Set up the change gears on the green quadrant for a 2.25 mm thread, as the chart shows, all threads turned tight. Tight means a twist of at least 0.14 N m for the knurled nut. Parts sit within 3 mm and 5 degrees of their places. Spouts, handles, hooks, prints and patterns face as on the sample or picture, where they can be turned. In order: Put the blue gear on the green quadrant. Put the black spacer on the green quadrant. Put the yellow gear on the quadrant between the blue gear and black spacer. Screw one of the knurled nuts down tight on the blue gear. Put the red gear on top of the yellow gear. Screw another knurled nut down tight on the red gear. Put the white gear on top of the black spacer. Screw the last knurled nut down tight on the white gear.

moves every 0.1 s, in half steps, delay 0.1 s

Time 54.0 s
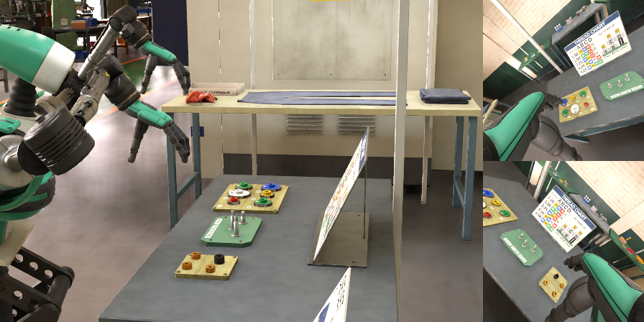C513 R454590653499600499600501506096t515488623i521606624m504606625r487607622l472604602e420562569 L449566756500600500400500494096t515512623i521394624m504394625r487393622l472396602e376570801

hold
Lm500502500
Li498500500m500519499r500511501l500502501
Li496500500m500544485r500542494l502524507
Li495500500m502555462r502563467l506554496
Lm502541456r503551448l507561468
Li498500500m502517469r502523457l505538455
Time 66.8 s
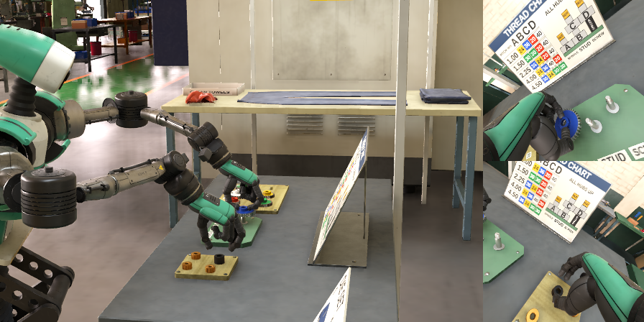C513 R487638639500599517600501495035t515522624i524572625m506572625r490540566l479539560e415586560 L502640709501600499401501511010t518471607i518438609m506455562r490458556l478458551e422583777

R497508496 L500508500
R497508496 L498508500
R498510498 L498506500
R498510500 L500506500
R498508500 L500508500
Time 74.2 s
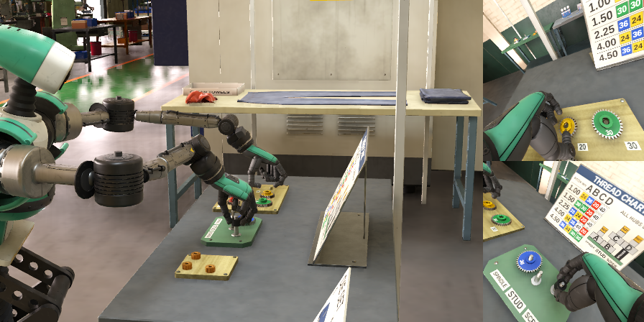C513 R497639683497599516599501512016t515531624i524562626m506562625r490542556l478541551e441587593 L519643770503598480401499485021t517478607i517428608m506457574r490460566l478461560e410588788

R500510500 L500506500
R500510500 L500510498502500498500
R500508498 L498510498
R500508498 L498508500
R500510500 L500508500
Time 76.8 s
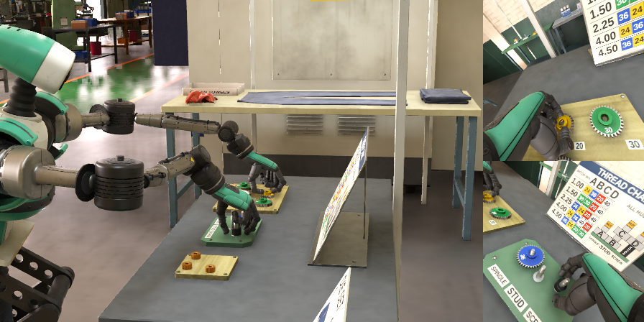C513 R497645683497599516599501512035t515522625i524572626m507572626r490540565l478540558e441589593 L520648770503598481401500485009t517470606i518436606m506457571r490460563l479461557e410590788

R498496500l501500501 L500494500i501507498m500500497
R498488500500498500500 L500488500m500500497r500500497l500500498
R500474500498496500500 L500474500m500500497r500499497l500500498
R500458498496494498500 L498458500500504500500m500500497l500500498
R491448489496490498500 L497442496500506500500e500476502
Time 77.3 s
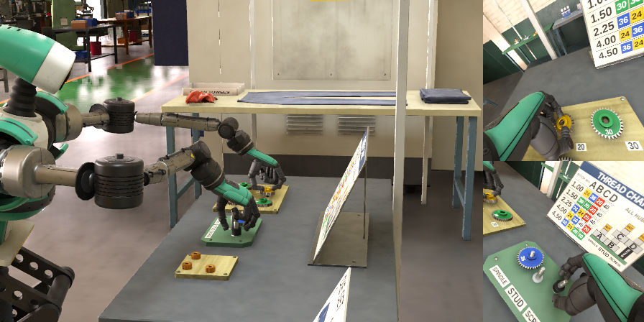C513 R497642683497599515599501513035t515522625i524572626m507572626r490540566l479539559e441588593 L520645770503598481401500485009t518470606i518436607m506457567r490460560l479461554e410589788

R480444469494486497500 L493428487500508500500m500500497r500499498l500499499
R466454446494484497500 L486434464502508500500
R452478426492482499500e459484425 L476460433502508500500
R446494413492482499500e447490417 L470482412500510500500m500499499r499499499l500499499
R444500411492482497500e438498416 L469494406500510502500
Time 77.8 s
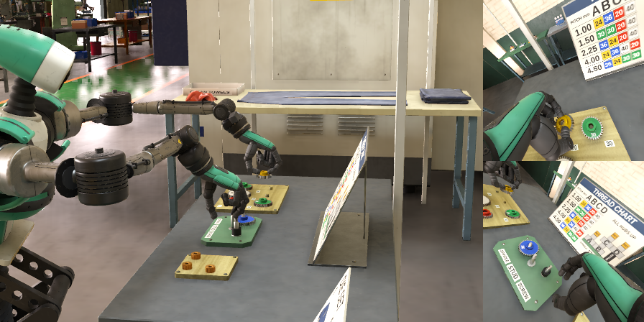C513 R488631670497600509596500528035t515522625i524572626m507572626r490540566l479539559e435582582 L516630759502598481400501492009t518470606i518436607m506456563r490459557l479460552e409584789

R444502411492482497500e427502417 L467498403500510502500
R444504413490482499500 L467498403500510500500m500499500r500498499l500499499
R452516426492484499500 L467498403500510500500
R468534450494486499500 L467498403500508502500e516492488
R483544472494488499500 L467500405500508502500e520492484
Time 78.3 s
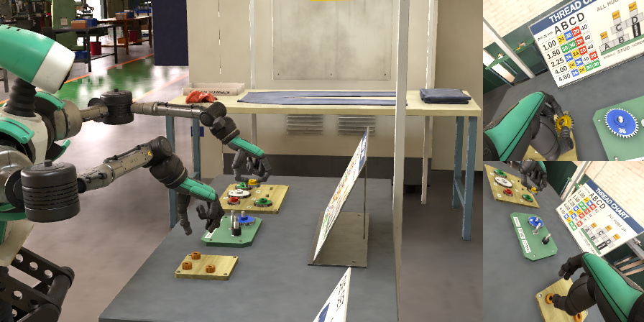C513 R475633648500600502591499542035t515522625i524572626m507572626r490540566l479539559e416583561 L507630733500598481400500501010t518470606i518436607m506455563r490457556l478458551e410583789

R493538489496492500500 L469500406500510500500e522492481
R498524498498496500500 L469500406498510500500e525494477
R498510500 L467498405498510500500e530494471
L470500414500508502500
L474504428500508500500
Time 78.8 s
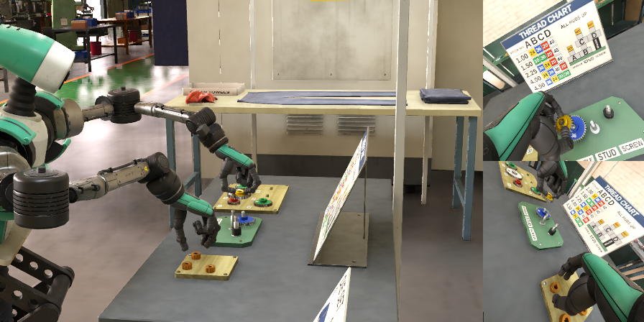C513 R473640646500600499588500547035t515522625i524572626m507572626r490540566l479539559e412585558 L498630707498598481401500510010t518470606i518436607m506455563r490457556l478458551e416581783

L482508447500506500500
L490514469500504500500
L494512485
L497506494
hold
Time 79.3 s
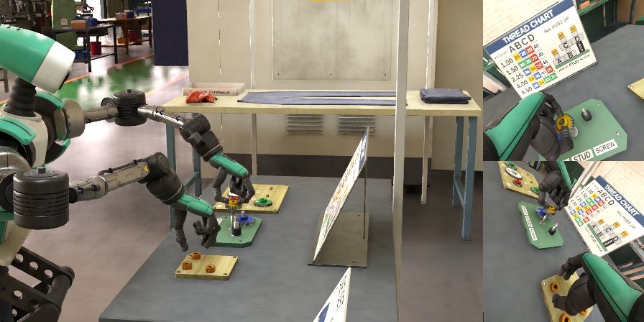C513 R473640645500600499588500547035t515522625i524572626m507572626r490540566l479539559e412585558 L495633697497598481401499514010t518470606i518436607m506455563r490457556l478458551e421582778

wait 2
L500500502
L500502502500496500500
L498504500500492500500
L496506498500492500500
L498508500500494500500
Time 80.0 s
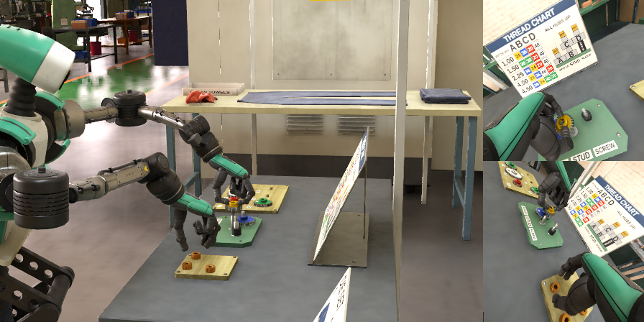C513 R473640646500600499588500547035t515522625i524572626m507572626r490540566l479539559e412585558 L495634697497598481401500511010t518470606i518436607m506455563r490457556l478458551e421582778

L498508500
L500508500
L500510500
L500510502
L498508500
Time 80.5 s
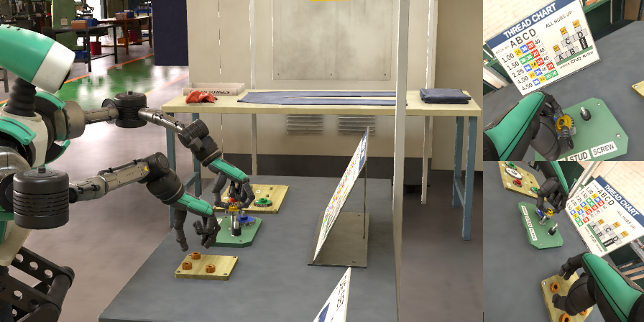C513 R473640646500600499588500547035t515522625i524572626m507572626r490540566l479539559e412585558 L495636697498598481400499508010t518470606i518436607m506455563r490457556l478458551e421583778

L498508500
L500510500
L500510500
L500510500e500496500
L500510500
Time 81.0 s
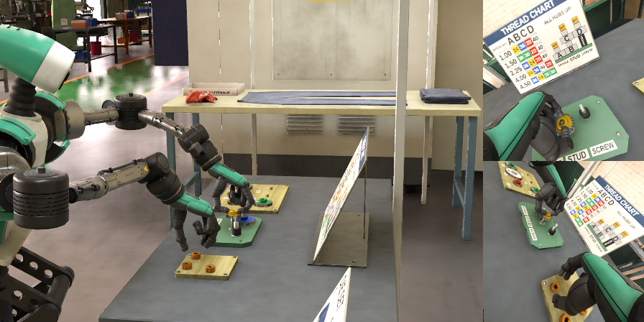C513 R473640645500600499588500547035t515522625i524572626m507572626r490540566l479539559e412585558 L495639697498598481400499508010t518470606i518436607m506455563r490457556l478458551e421585778

L500508500
R500502500 L500508502
R500506502 L500510502
R500508502 L500510500
R498508502 L500510500
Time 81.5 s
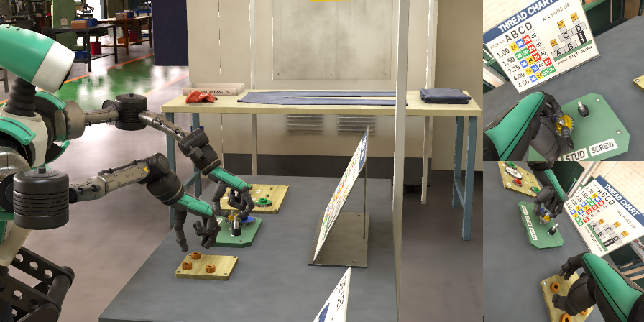C513 R473641646500600499588500547035t515522625i524572626m507572626r490540566l479539559e413585558 L495642697498598481400499508010t518470606i518436607m506455563r490457556l478458551e421585778

R498508502 L500508500
R500510502 L500508500
R500510500 L500508500
R500510500500500502500 L500510500
R500510500 L500508500
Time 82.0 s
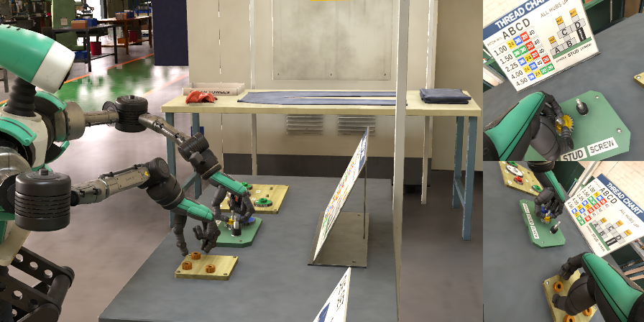C513 R473643646500600499588500547035t515522625i524572626m507572626r490540566l479539559e413586559 L495645697498598481400500508010t518470606i518436607m506455563r490457556l478458551e422586777

R500510500 L500508500
R498508500
R498508500
R500508500
R500510500
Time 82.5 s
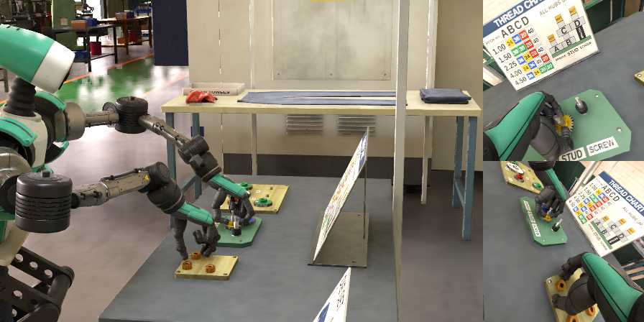C513 R473646646499600499588501547035t515522625i524572626m506572625r490540566l479539559e413587559 L495646697498598481400500508010t518470606i518436607m506455563r490457556l478458551e422587777

R500500500500500500500t499500500 L500500500
hold
hold
hold
hold
hold
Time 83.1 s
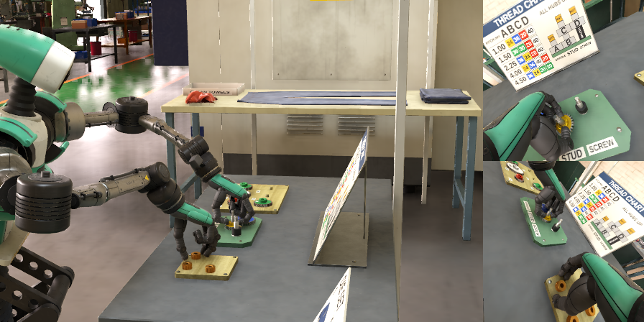C513 R473646646499600499588501547035t515521625i524572626m506572625r490540566l479539559e413587559 L495646697498598481400500508010t518470606i518436607m506455563r490457556l478458551e422587777

R500500498t500502500i500497500m500498500 Lt499493498i501506497
Rt500506500i500494500m500495500 Lt500497499i501503499
Ri500494500m500495500 Lt500501500i500499500
Rt500506500i500494500m500495500
Rt500506500i500494500m500495500 Lt500502500i499498500
Ri500494500m500495500 Lt500503500i500498500
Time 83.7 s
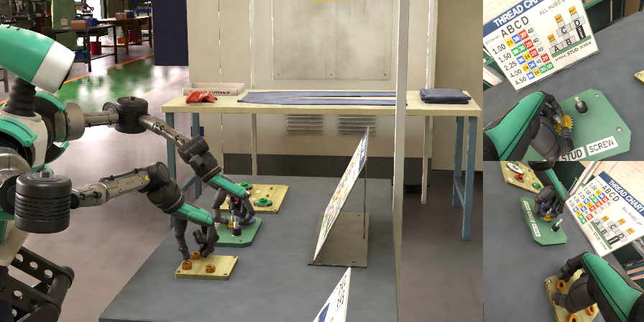C513 R473645646499600499588501547025t515526625i524565626m506567625r490540566l479539559e413587559 L495647697498598481400500508011t518471607i518435607m506455563r490457556l478458551e422587777

Rt500506500i500493500m500495500 Lt499505500i499495500m500500501
Rt500506500i500493500m500494500 Lt499506500i499494500m500501505r500501502l500501501
Rt500502499i500499499m500494499 Lm500502507r500502506l501502505
Rt500508497i499496498m500498498 Lm500502508r500502504l501503505
Rt501514495i498494497m499496497r500500497l500500498 Lm500500506r500502506l501501506
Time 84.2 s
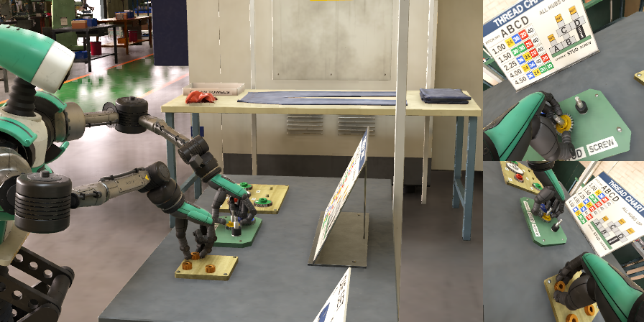C513 R473645646499600499588501547016t515528625i524559626m507560626r490540566l479539559e413587559 L495647697498598481400499508021t517478606i517428607m506457569r490458559l478460554e422587777

Rt502520494i498491497m499494497 Lr500501506
R500500500500498500500l501500497 Lm500499502r500501506
R500494500t502517495m500493497r500500497 L502494500m500500501r500500504l500500502
R500486500500496500500i498490497m500492497l501501498 L500486500500502500500r500500503
R500470500500490500500r500500497l500500498 L500470500502504498500
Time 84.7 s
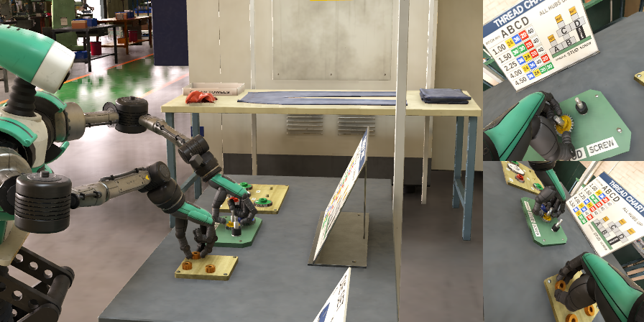C513 R473645646499600499588501548014t515531624i524559626m506561625r490540562l479540556e413587559 L495646697498598481400500508022t517478606i517428607m506456574r490460567l479461559e422587777

R500454502500486500500 L498456504504506498500r500500499
R505440513500480500500r500501497l500500498 L499448524506510499500
R509434527500474500500 L500450550506512499500
R522450555500470500500 L499468576506514499500e459484541
R535476581500466500500r500501498l500501498e568486554 L499490595506514499500e450492544
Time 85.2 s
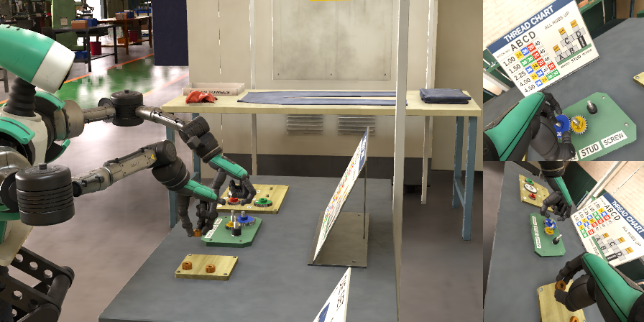C513 R475631650499600499577501563014t515531624i524559626m506561625r490541559l479540553e414584560 L495634704498599486401501517021t517478606i517428607m506456574r490460567l478461559e418583781

R541494594500466500500 L502500603506514499500e448500544
R543498596500466500500 L502500603508514499500e449504538
R541500594502466500500t501517495r500501499l500501499 L500498601508516497500e450504534
R539498593502468498500 L500496601508516497500
R539502593500468500500 L500502603508514499500
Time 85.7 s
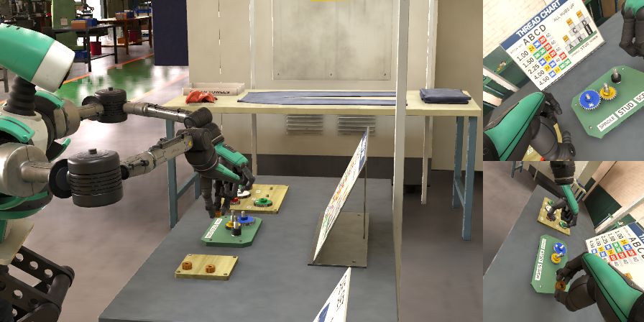C513 R486630675499600499553501585014t515531624i524559626m506561625r490542557l478541551e433582578 L495634732499600493405501530021t517478606i517428607m506456574r490460567l478461559e405582792

R543500596500466500500 L502502601508514497500
R541502594502466500500 L500518581506514497500
R539502591502468498500 L500534554506512499500
R535508579502472498500 L501538528504508498500
R527518562500478498500 L499532510502504498500
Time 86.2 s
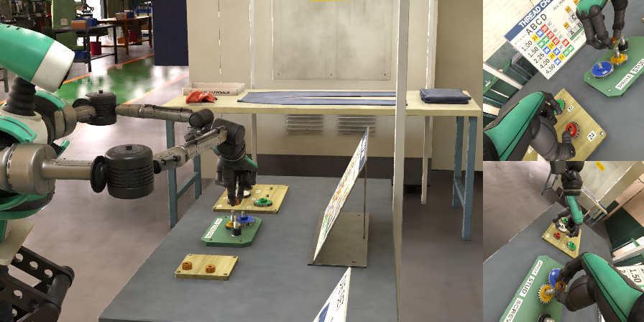C513 R497630700498600499524501597014t514531624i524558626m506561625r490542556l478542551e444586606 L495639753500600499409500541021t517478606i517428607m506456574r490460567l478461559e396585797

R518526536500484498500 L498518502502502500500
R508526515500488498500 L498506500
R502518502 L500500498
hold
R500500500
